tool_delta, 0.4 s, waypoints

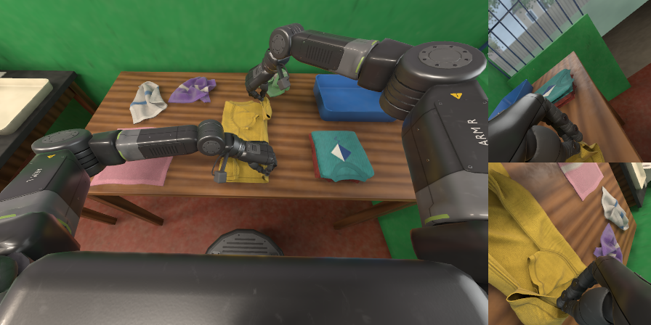R 62 437 538, 27 92 30, -96 27 4, 0, tips 14 45 124, 23 44 124, 7 52 127, -10 43 56, -22 42 51. L 71 501 258, 28 96 0, -96 28 -2, 0, tips 14 -39 125, 24 -49 125, 7 -51 126, -10 -43 56, -22 -41 51. Base. Camera 566, 0 87 50, 100 0 0

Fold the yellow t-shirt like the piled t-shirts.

R505551513512492484500t505533481i494487493m497480488r499500500l500500500 L498518504509500500500t506462480i494516491m497518489r500500500l501501501 B500500500
